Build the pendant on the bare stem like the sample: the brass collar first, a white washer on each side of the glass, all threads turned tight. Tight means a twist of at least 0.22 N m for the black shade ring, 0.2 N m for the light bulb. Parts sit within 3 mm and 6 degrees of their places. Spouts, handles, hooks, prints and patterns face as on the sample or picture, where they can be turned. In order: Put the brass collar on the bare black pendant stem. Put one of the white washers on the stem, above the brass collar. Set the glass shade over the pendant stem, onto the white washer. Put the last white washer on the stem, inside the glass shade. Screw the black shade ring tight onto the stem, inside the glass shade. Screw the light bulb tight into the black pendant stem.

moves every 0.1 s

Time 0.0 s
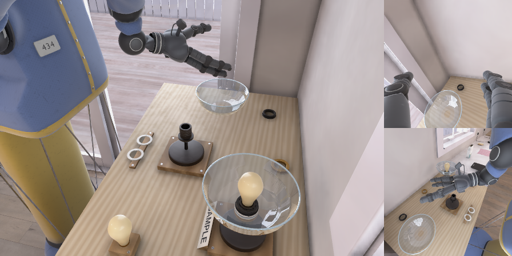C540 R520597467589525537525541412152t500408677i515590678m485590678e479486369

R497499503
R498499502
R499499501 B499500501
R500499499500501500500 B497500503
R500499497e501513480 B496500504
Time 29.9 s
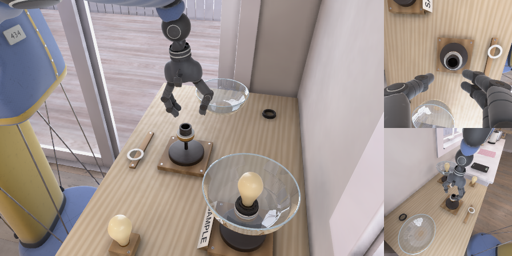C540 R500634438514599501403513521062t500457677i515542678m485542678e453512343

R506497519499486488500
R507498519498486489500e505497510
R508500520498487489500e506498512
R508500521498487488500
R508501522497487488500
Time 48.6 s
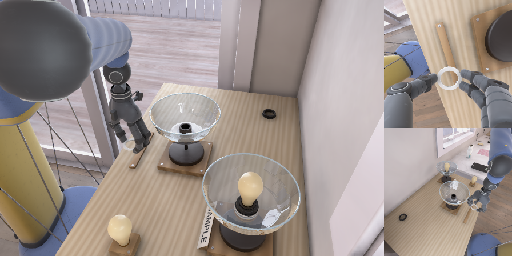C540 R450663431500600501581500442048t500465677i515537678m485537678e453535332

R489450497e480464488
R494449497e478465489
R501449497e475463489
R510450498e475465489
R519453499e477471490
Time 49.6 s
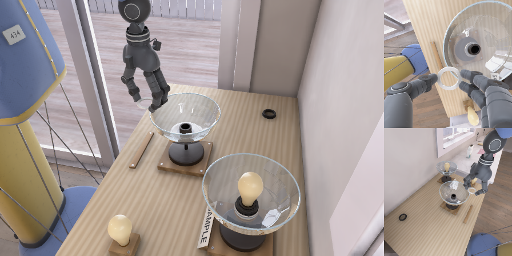C540 R467619429499600501581501442048t500465677i515537678m485537678e438500331

R548513505e514499518
R544522504
R539529504
R529532504
R519531504
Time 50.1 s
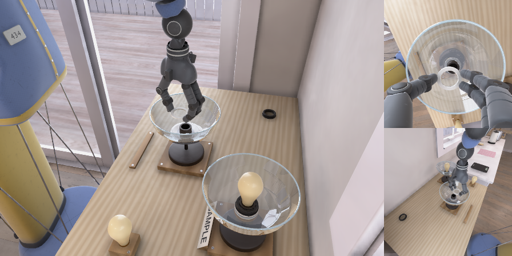C540 R493632430499600500581501442048t500465677i515537678m485537678e448505340

R509523503
R502515502e507518498
Re504514496
R499502501
hold
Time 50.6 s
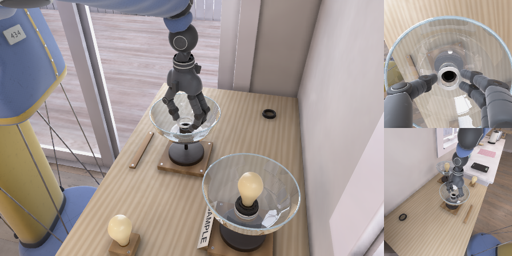C540 R496639431500600500581501442048t500465677i515537678m485537678e452512341

hold
hold
R498501501
R498505501
R498506501
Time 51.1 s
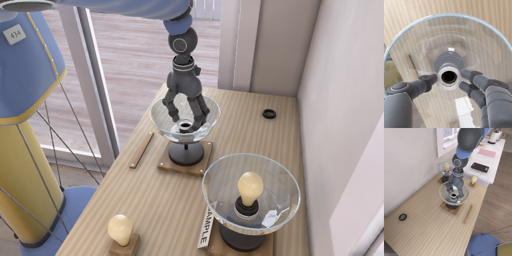C540 R496641431500600500581500442048t500465677i515537678m485537678e453513341

R499506502
R499506502
R499506501
R499506501
R499506501
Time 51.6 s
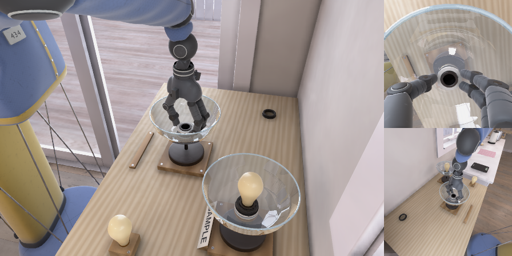C540 R496645431500600500581500442048t500465677i515537678m485537678e454516341

R499504501
hold
hold
Rt500504499i500497499m500497499
Rt500500501i500499500m500499500
Rt500499500i500502500m500502500
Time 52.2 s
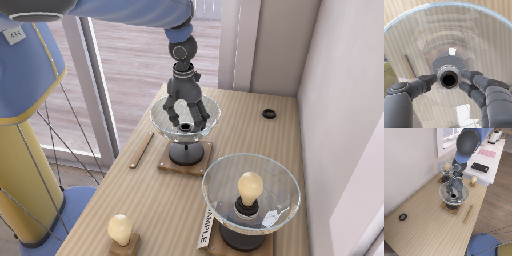C540 R496646431500600500581500442049t500464677i515537678m485536678e454516341

Rt500497500i500503500m500503500
Rt500497499i500504500m500504500
hold
Rm500503501
Ri500503500m500503500
Ri500503501m500503501
Rm500504501
hold
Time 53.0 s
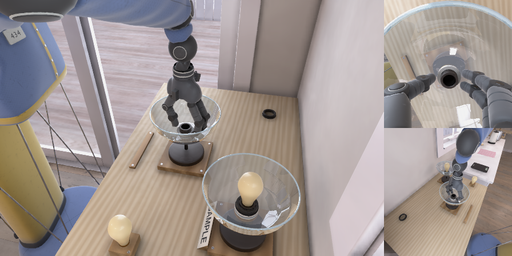C540 R496646431500600500581500442057t500461676i515541678m485540678e454516341

hold
R499494501t500494500i500506500m500507500
R499487501i500508500m500508500
R500476502500501500500t500494500i500504500m500503500
R502466504i500499500e492481501
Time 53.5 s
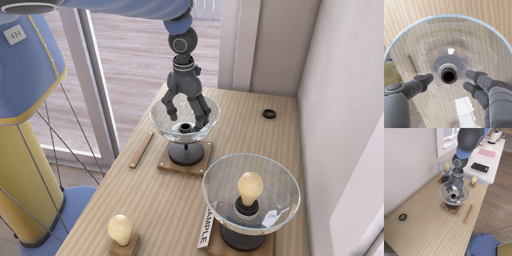C540 R496641431500600500581500441068t500456676i515547678m485547678e453513341

R510459510500503500500i500498500m500498500e495478509
R519458517499506500500e500479515
R528464523499509500500e507484523
R534472526500512500500
R538483529500514500500
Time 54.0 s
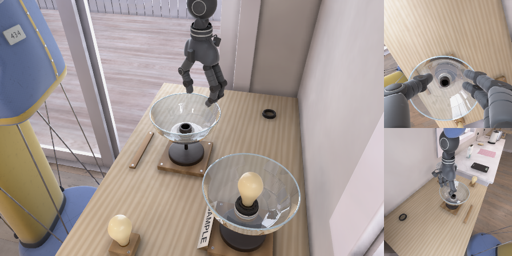C540 R511620441500600501570500429068t500454676i515545678m485545678e454503351

R539493530499515500500e519494542
R540503530499515500500e518493547
R540509530500514499500e520505542
R539516529500514499500e523518539
R538520528500513499500
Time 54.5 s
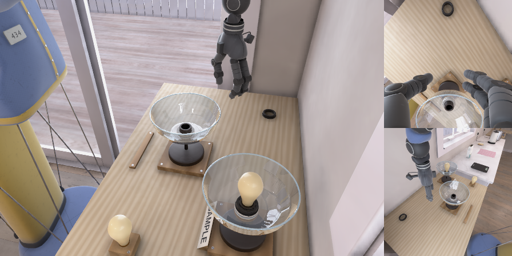C540 R533625456499600500548501412068t500454676i515545678m485545678e466504374

R537525528500513498500
R536526527500513498500
R536527527500513498500
R535527527500512499500
R534528526500512499500
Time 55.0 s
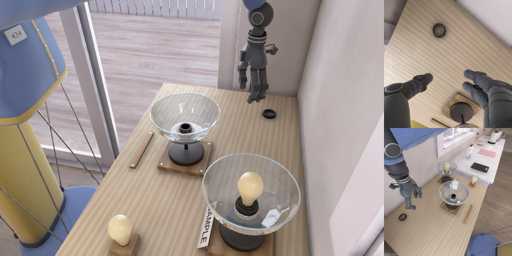C540 R554639471498600500526501403068t500454676i515545678m485545678e477519396

R535529526500513498500
R535529525500513498500
R534529525499513498500
R533530525499513498500
R531530524500513498500
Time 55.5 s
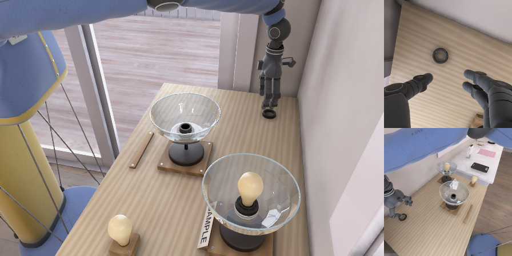C540 R574655483499600500501500400068t500454676i515545678m485545678e484538423

R526529520500511499500
R520528515499508499500
R511522509499505498500
R504515504
R500507499
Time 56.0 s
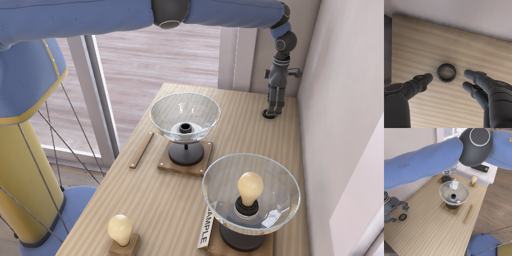C540 R582667489499600500490500401068t500454676i515545678m485545678e483556445

hold
hold
hold
hold
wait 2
R497499499
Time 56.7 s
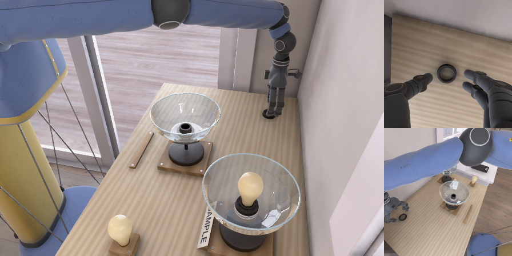C540 R582668489500600500490500401068t500454676i515545678m485545678e483556444

hold
hold
hold
R497504501
R496509503
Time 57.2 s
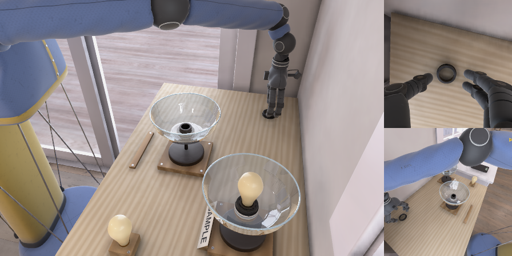C540 R582669489500600500490500401068t500454676i515545678m485545678e483556444

R496513503
R497512502t500504500i500496500m500496500
R497511501t500505500i500495500m500495500
R497509500i500495500m500495500
Rt500504500i500495500m500495500
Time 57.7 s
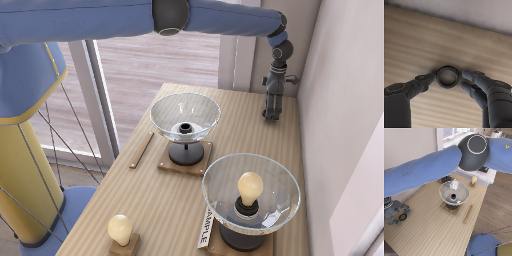C540 R582675490500600500490500401059t500459676i515541678m485541678e483561445

R498501500t500504500i500495500m500495500
Rt500504500m500495500
Rt500504500i500495500m500495500
Rt500504500i500495500m500495500
Rt500504500m500495500
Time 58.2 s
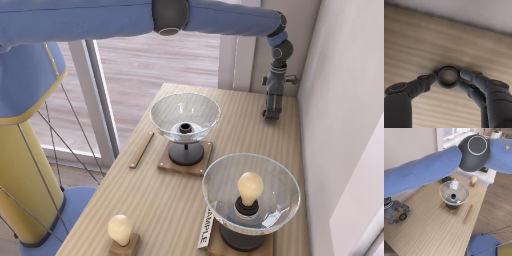C540 R582675490500600499490499401050t500463676i515536678m485536678e483561446

Rt500504500i500495500m500495500
Rt500504500m500495500
Rt500501500i500495500m500495500
Ri500499500m500499500
Rt500505499i500497499m500496499
R497497500t500510498i500494499m500493499
R497491500t500513497i500492498m500491498
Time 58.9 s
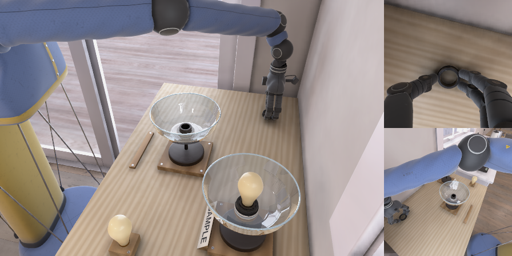C540 R582674490500600500490500401044t500466676i515533678m485533678e483561445

R496482498i500492498
R492475496500499500500t500512497i500491498m500490498
R483470489500496500500
R475466482500494500500
R469464477501491501500i500491498
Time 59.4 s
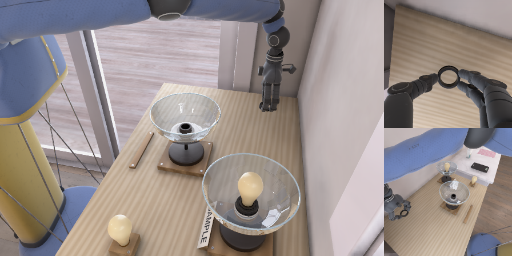C540 R574660485501600499497500400043t500467676i515533678m485533678e484545429

R465465475501489501500
R464467475500488501500
R464467476500487501500
R465468476500487502500
R464468476500487502500
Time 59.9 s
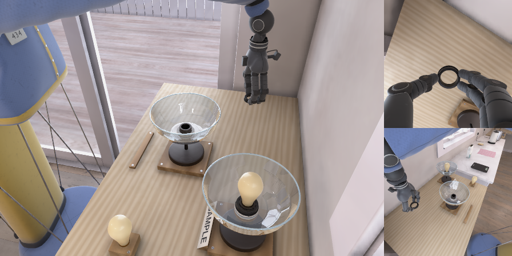C540 R554642471501600500520500402043t500467676i515533678m485533678e480525400

R464468475500487501500
R464469475500488501500
R463470474500488502500
R463471474499487502500
R462474474499487502500
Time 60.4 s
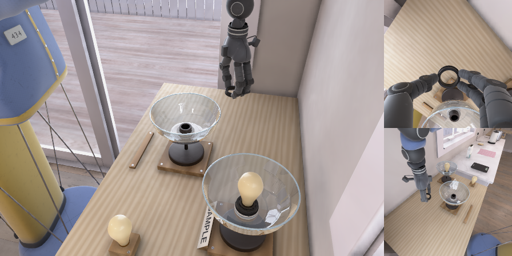C540 R534626457501600500543500410043t500467676i515533678m485533678e469509377

R461477473500487502500
R460483471500486501500
R458489470500485501500e478486464
R457498470499485501500
R458506471499485501500
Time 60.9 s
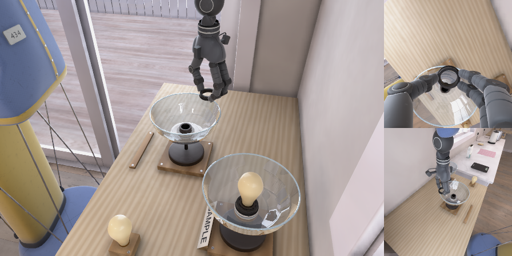C540 R512621442502600500566499425043t500467676i515533678m485533678e456500357

R460516472500484502500
R465523474500485502500
R472528479500488501500
R480527486500492501500
R488520493500496501500
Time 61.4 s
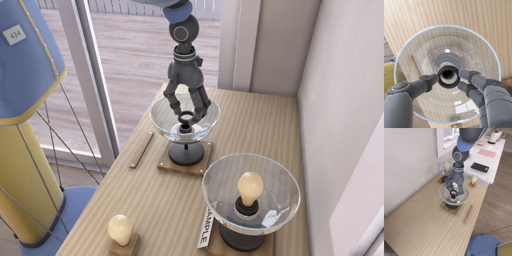C540 R497633431500600501580500440043t500467676i515533678m485533678e450506342

R494513498e502507498
R498506501e501502500
Re501502500
hold
hold
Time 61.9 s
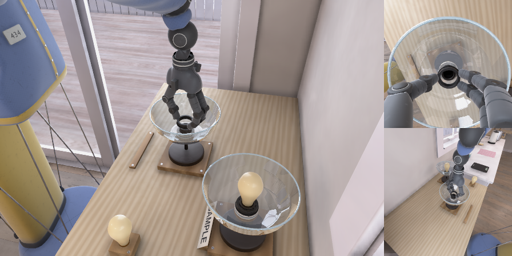C540 R496637430500600501581501441043t500467676i515533678m485533678e450507342

hold
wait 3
R499498502
R500498502
R500498502
hold
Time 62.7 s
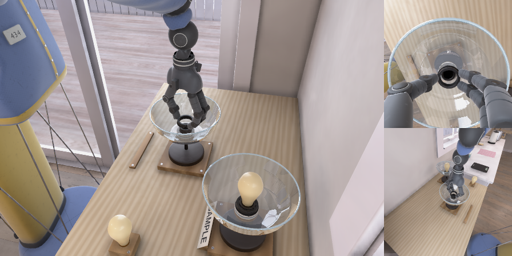C540 R496637430500600501581501441043t500467676i515533678m485533678e451507342

hold
R498502501
R498506501
R498508502
R499507502
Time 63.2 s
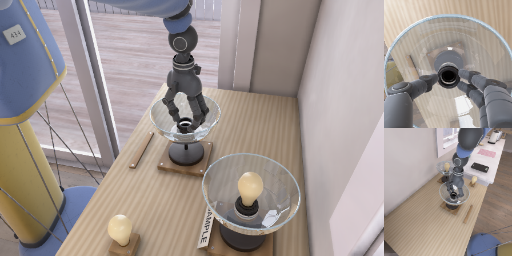C540 R496640430500600501581501441043t500467676i515533678m485533678e452508342

R499506501
R499505501
hold
hold
R499500501
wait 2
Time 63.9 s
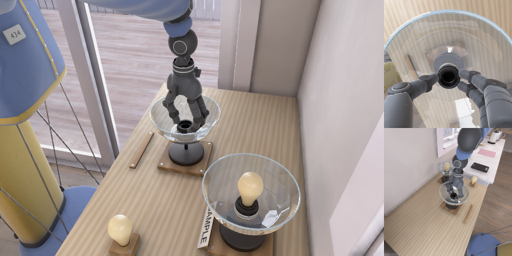C540 R496642430500600500581500441043t500467676i515532678m485532678e452510342

R499500502500510500500
R499500502499523500500
R500500502499535500500
R500500502500544500500e501511495
R500500502500548500500
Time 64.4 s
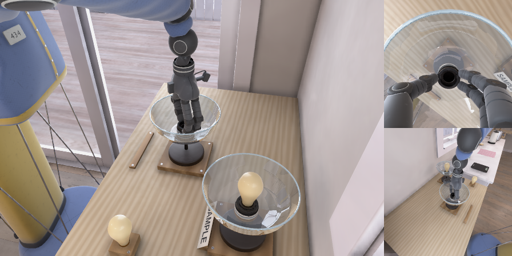C540 R496642431500600500543500410043t500467676i515532678m485532678e453513341

R500500502500549500500
R500500501500549500500e501511495
R500500501499550500500
R500500501499549500500
R500500501499548499500e501511495
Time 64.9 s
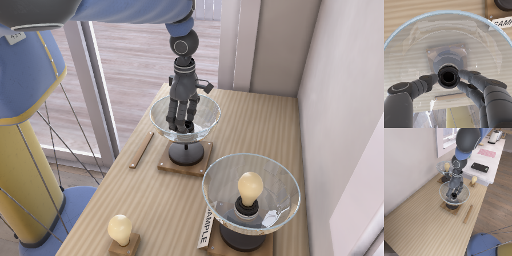C540 R496642431500600500453500411043t500467676i515532678m485533678e454518339

R500500501500549499500
R500500501500549500500
R500500500499549500500e502511497
R500500500499549500500
R500500501500549500500e500509496
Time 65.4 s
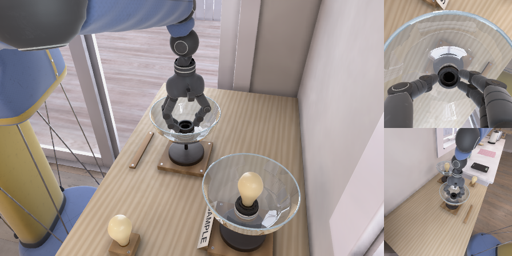C540 R497642430500600500400500494043t500467676i515533678m485533678e454523338

R499500500500549500500
R499500500499548500500
R499500500499547500500e501509497
R499500500499547500500
R499500500499547500500
